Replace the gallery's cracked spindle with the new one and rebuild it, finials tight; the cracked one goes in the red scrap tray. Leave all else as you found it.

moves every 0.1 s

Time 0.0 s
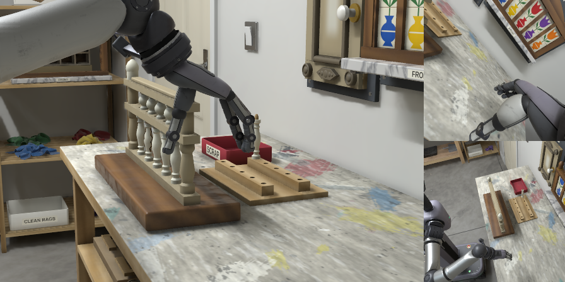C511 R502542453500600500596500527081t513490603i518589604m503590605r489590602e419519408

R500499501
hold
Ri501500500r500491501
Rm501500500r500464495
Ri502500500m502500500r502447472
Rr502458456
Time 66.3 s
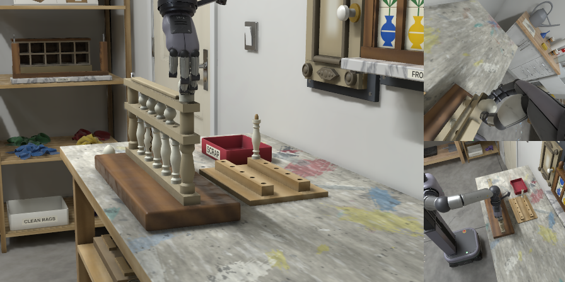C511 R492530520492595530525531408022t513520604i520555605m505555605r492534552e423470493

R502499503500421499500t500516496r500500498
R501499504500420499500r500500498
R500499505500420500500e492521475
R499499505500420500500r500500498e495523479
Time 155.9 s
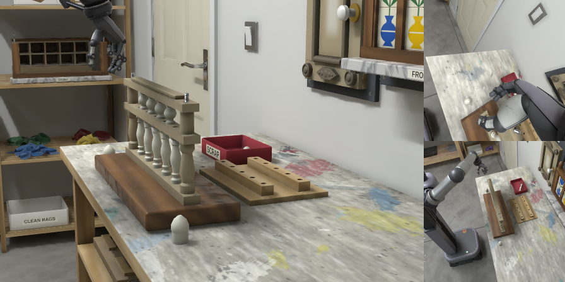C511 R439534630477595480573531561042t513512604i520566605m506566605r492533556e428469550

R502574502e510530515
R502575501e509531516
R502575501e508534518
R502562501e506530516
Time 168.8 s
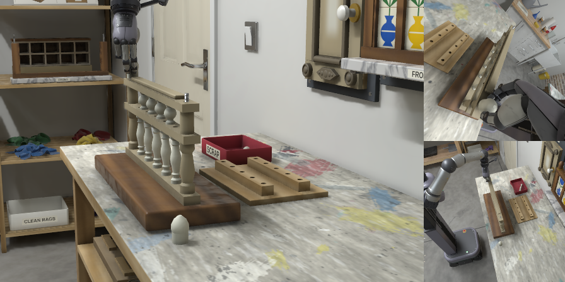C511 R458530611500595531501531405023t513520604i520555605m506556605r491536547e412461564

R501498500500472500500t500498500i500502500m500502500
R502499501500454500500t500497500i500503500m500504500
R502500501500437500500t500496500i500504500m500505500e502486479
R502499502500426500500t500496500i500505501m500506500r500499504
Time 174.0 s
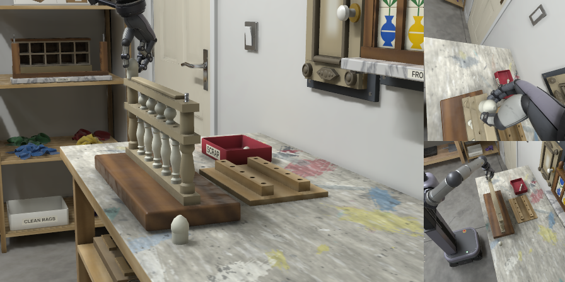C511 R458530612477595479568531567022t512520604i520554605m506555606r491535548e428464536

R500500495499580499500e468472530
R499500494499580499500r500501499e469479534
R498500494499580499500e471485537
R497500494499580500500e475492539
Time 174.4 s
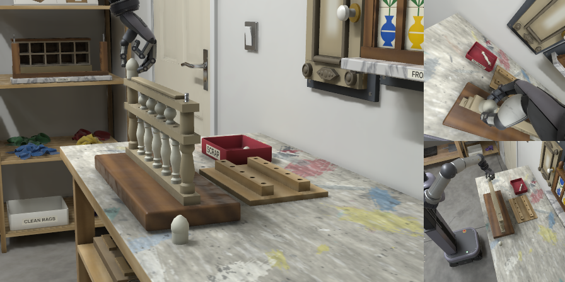C511 R459530612469595500595531502022t512520604i520554605m506555606r491536547e419456546

R496500495499580500500e479499539
R495500495499580500500e484505537
R494500496499580500500e489510534
R494500497499580500500e494514530
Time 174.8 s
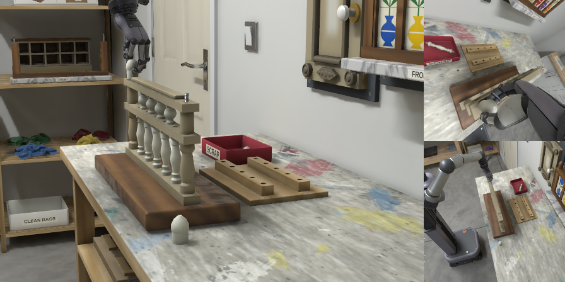C511 R459530611483595526554532422022t513520604i520554605m506555606r491536547e413457557

R493499498499576500500e498516526
R494499499499556500500
hold
Rt500514497i499495498m499490496
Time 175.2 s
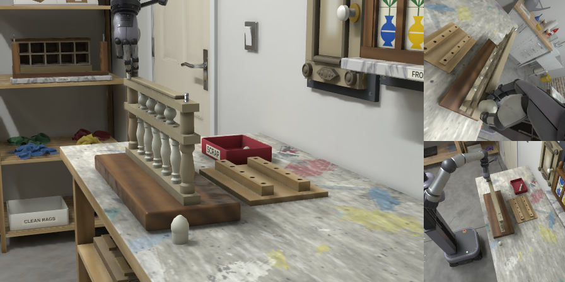C511 R458530611500595531502531405022t513520604i520554605m506555606r491536547e412461563

Rt500515496i499494498m499489496
R497499501500501500500t501516496
hold
hold
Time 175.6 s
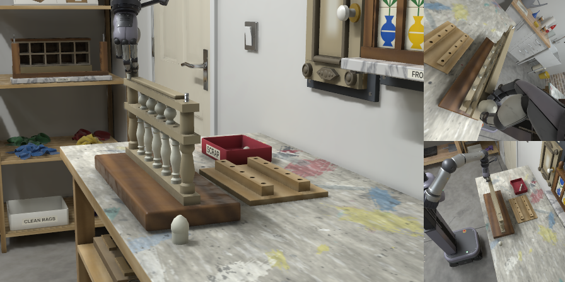C511 R458530611500595531500531405022t513519604i520554605m506555606r491536547e412461564

R498499501500497500500t500512497i499496499m499491497
R498499501500494500500t500504499i500498499m500497499
R498499501500484500500t500499500i500501500m500501500
R499499501501472500500t500498500i500502500m500502500
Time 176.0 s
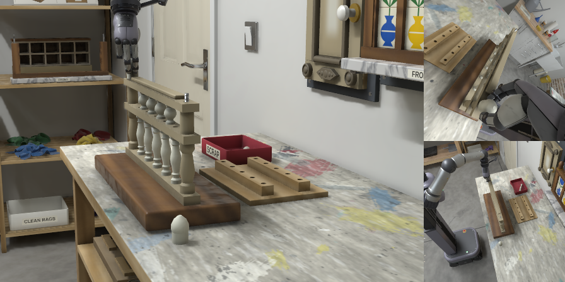C511 R458530611498595531508531405025t514518604i520556605m506556606r491536547e412461564

R500499501500453500500t499497500i500503500m500503500
R502499501500437500500t499496500i500504500m500504500e503487478
R502499502500425500500i500507500m500508500r500499504
R502499502500420500500t500499500i500505500m500506499r500498505
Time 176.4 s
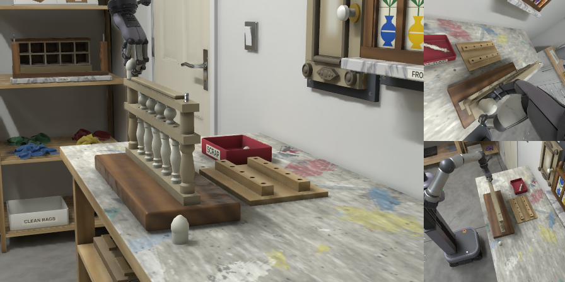C511 R458530611479595523565531430035t513514604i520562605m506562606r492535549e413457558

R501499503500418500500r500498506e515493464
R500499504500418500500r500499505
R499499505500418500500
R499499504501418500500e529514461
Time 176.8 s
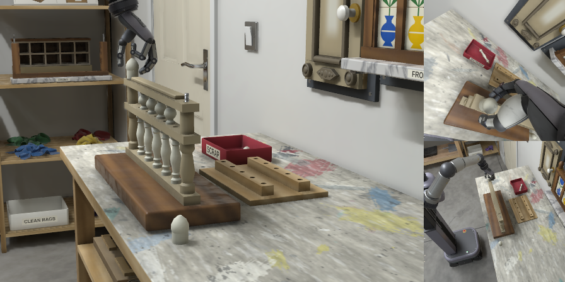C511 R458530612468595497595532507036t513515604i520563605m506564605r492533554e418456547

R498499504501418499500m500499500r500500501e532523462
R498499503501418499500e533530466
R497499502501418499500
R497499502501418499500
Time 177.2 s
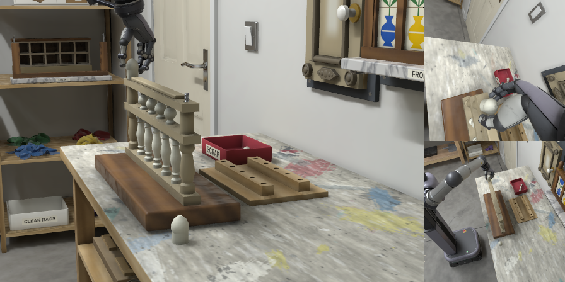C511 R458530612482595474554531578036t513515604i520563605m506563605r492533555e428464536

R497499501500418500500e526540492
R496500500500418500500
R496500500500418500500
R496500499501418500500
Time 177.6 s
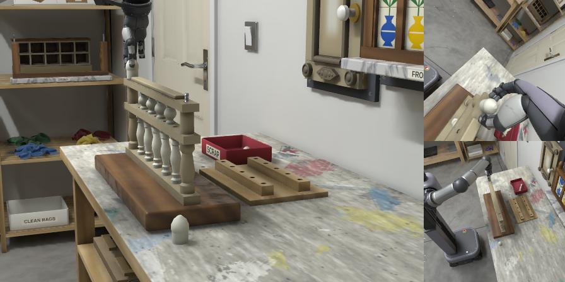C511 R458530612509595469473532591036t513515604i520563605m506563605r492533555e435475535

R496500499501418500500e507528524
R496500498501417500500e504524528
R496500498500417500500e500519530
R497499497500417500500e497513530
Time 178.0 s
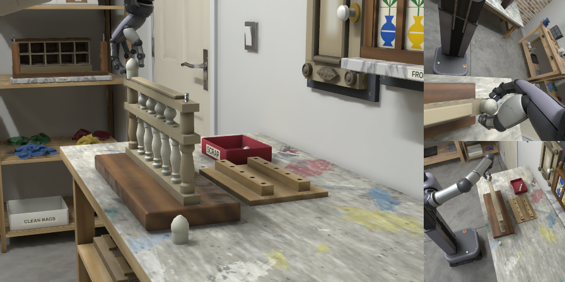C511 R458530611529595488412532536036t513515604i520563605m506563605r492533555e437483543

R497499497500418501500
R498499497500422501500
R499499498500443501500
R499499499500467500500
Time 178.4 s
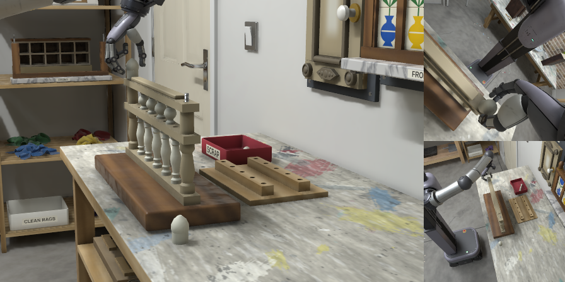C511 R458530611528595512412531465036t513515604i520563605m506563605r492533555e435485551

R499499500500486500500
R499499500
hold
hold
Rt500504500i500496500m500496500
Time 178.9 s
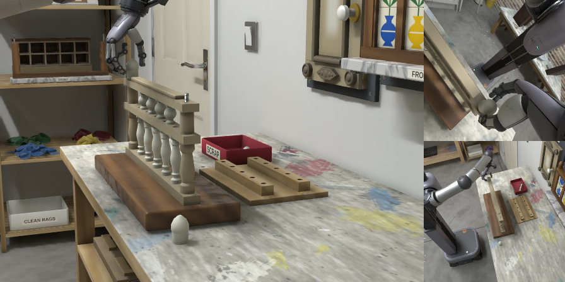C511 R458530611527595514415531458036t513515604i520563605m506563605r492533555e435485551

R499500500500501499500t500505500
R499500500500502499500i500496500m500496500
R499499500500503500500t500504500i500496500m500496500
R499499500500504500500t500499500i500496500m500496500
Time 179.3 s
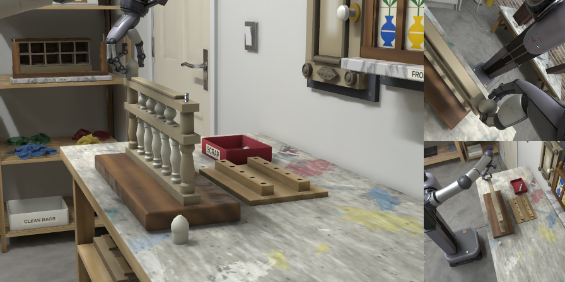C511 R458530611528595513414531459027t513519605i520558605m506558605r492533555e435485551

R498499500500505500500i500496500m500496500
R498499500500508500500i500496500m499500500
R499499501500513500500i500496500
R499499502500523500500t500503500i500499500m500499500
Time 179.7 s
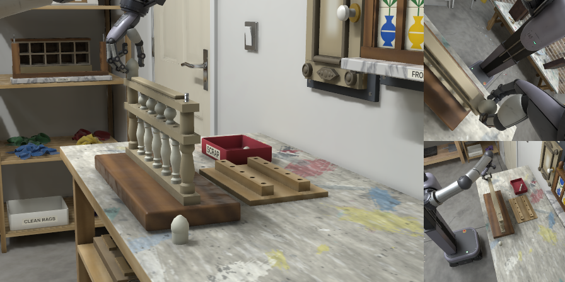C511 R458530611529595511411531466026t513517605i520555605m505557605r492533555e435485551

R499500502500534500500t500510498i499497499m500495499r500501499e503501492
R499500503500550500500t501511498r500500497
R499500503500564500500t501511498i499495498m500495498
R500499504500573500500i499494498m500494498r500500498e505493474
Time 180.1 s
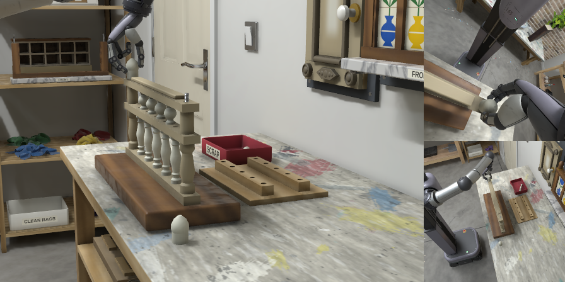C511 R458530611531595496406531510022t512520604i520555605m505556605r492534553e436484547

R500499504500578500500r500500498e504490471
R501499503500579500500t502512497r500500498e502486471
R502499503501580500500t502514496i499493498m500493497r500500498
R503499502501580500500t503515496i499492498m500492497r500500498
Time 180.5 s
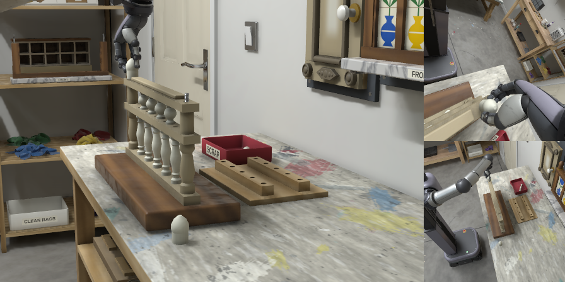C511 R458530612518595474445532577022t512521604i520554605m505556605r492534550e437480539

R503499501501580500500r500501498e489471482
R503499500501580500500i498492498r500501498
R503499499501580500500
R502499498500580500500e476462506
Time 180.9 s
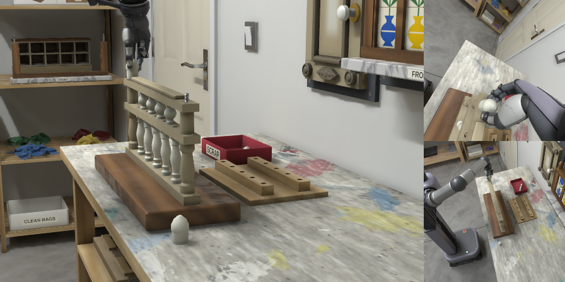C511 R458530612492595470524531592022t512521604i520555605m506556605r491535548e432470534

R502499497500580500500r500501499
R501500496500580500500
R501499496500580500500e469471530
R500499495500580499500e470478534
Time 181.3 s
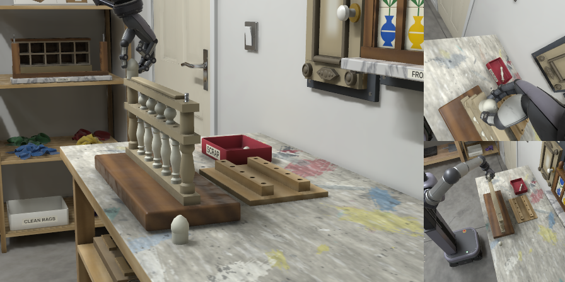C511 R458530612471595487585532542022t513521604i520555605m506556605r491536547e424459540

R499499495499580499500e472486537
R498499495499580499500e475493538
R497499495499581500500e480499538
R496499496499580500500t501512497i499493498m499493498e484505536
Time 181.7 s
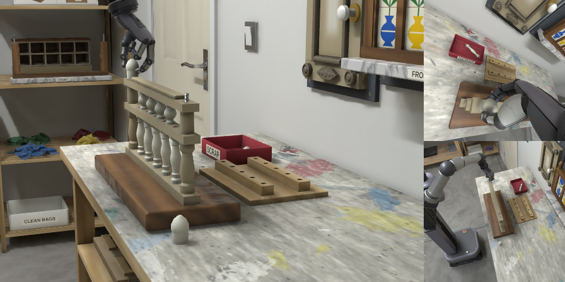C511 R459530611471595513587532461022t513521604i520555605m506556605r491536547e415456551

R495499497499580500500t501511498i499494498m499494498r500501499e489510533
R495499497499580499500t501512497i499493498m499493498e494514530
R494499498500576499500t501515496m500493497
R495499499500555499500i498492498
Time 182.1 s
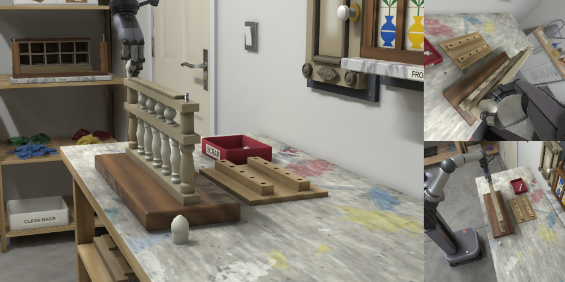C511 R458530611491595530526531409022t513520604i521554605m505555605r491537546e413459561

R496499500500532500500t500510497i499495498m500495498
hold
hold
R498499500t501512497
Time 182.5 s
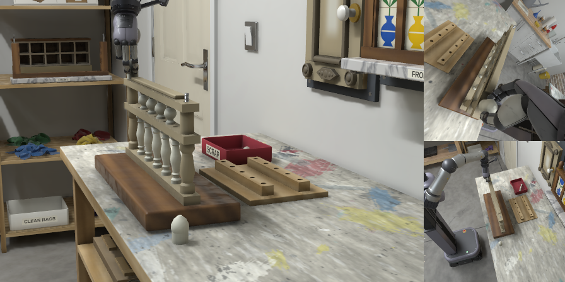C511 R458530611500595531500531405022t513520604i521554605m505555605r491537546e413461564

Rt501514497i498493499m500494498
R498499500500499500500t500511498i499495499m500495499
R498499500500497500500t500504499i500498499m500498499
R498499500500494500500t500499500i500501500m500501500
